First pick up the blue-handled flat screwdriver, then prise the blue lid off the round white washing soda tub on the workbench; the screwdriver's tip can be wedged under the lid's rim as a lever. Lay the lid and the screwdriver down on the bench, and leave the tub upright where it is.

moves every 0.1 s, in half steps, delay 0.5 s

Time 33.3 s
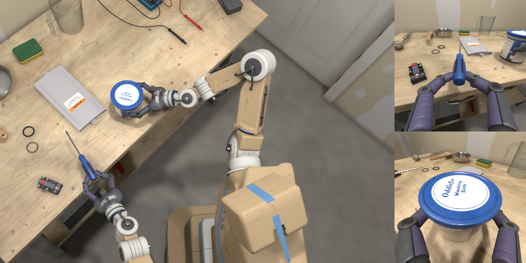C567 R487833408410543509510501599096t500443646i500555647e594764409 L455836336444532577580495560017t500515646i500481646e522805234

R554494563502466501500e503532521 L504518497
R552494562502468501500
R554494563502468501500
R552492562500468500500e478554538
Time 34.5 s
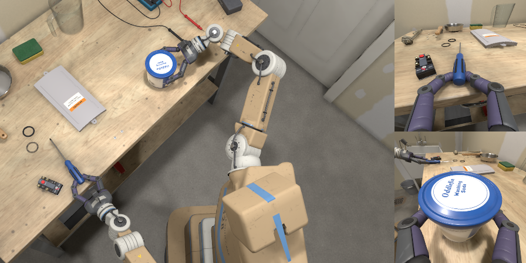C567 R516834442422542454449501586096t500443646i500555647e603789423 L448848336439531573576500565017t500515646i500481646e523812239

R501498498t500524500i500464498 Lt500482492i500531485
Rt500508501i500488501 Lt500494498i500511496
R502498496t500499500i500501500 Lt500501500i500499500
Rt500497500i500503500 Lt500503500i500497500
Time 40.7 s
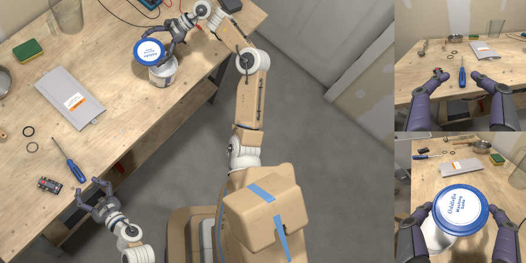C567 R498818455429563469461501592111t500437647i500565648e582781422 L457823325439531573576500565041t500529646i500471647e523791222

R494592504502504501500
R502576496
R504558496 L504496497
R504542496
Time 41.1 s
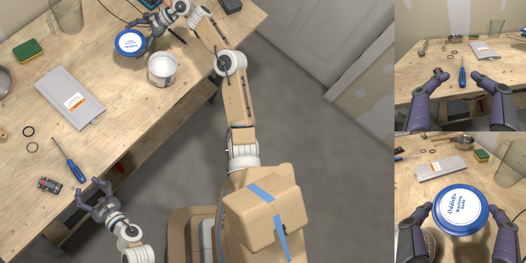C567 R484827464428565477471501596111t500437647i500565648e568791423 L457823325439531573576500565041t500529646i500471647e523791222

R504530496
hold
hold
R505496494
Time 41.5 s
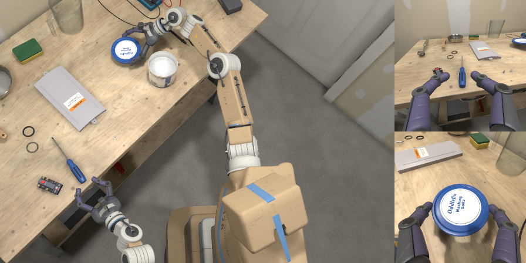C567 R482844465427565479472500596111t500437647i500565648e567797425 L457823325439531573576500565041t500529646i500471647e523791222

hold
hold
hold
hold
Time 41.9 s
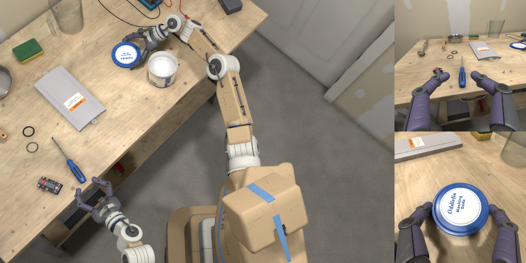C567 R482849465427565479473500596111t500437647i500565648e567799426 L457823325439531573576500565041t500529646i500471647e523791222

R505496494
R504496491
hold
R505496494
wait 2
Rt500506501i500491502
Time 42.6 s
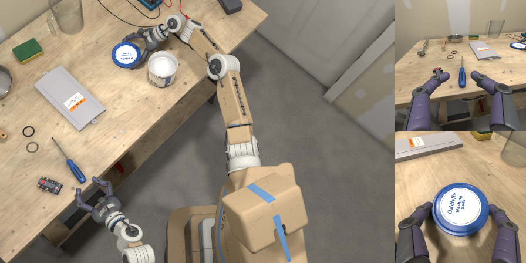C567 R483849465427565479473500596111t500437647i500565648e567798426 L457823325439531573576500564041t500529646i500471647e523791222

Rt500499500i500499500
Rt500498500i500502500
Rt500496500i500504500
Rt500492500i500507500
Rt500491500i500508500
Ri500504499
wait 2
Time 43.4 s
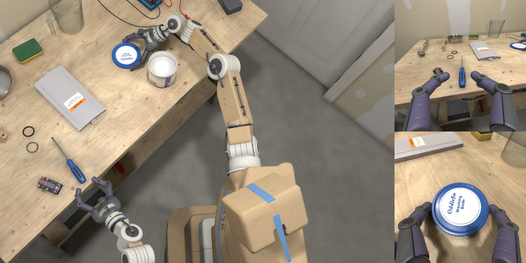C567 R483849465427565479473500596116t500434647i500567647e568798426 L457823325439531573576500565041t500529646i500471647e523791222

hold
R504486496t500500499i500501500
R509468496
R514448498
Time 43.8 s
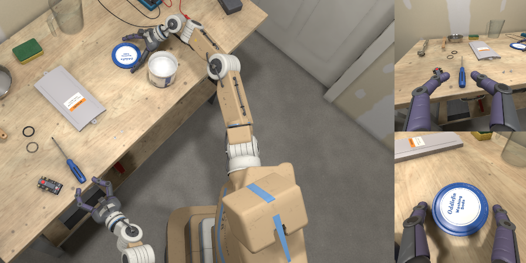C567 R483849465427565479473500596126t500425647i500573647e568798426 L457823325439531573576500564041t500529646i500471647e523791222

R521434499
R529420501
R537404503
R538406504
R532424503
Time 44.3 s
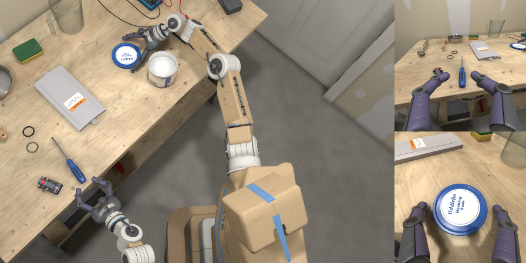C567 R483845465427565479473500596126t500425646i500574646e568796425 L457823325439531573576500564041t500529646i500471647e523791222

R522452500
R511478496
hold
hold
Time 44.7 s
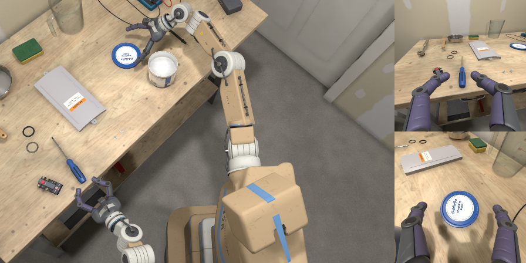C567 R490826467427565479473500596126t500425646i500574647e572790424 L457823325439531573576500564041t500529646i500471647e523791222

hold
hold
hold
hold
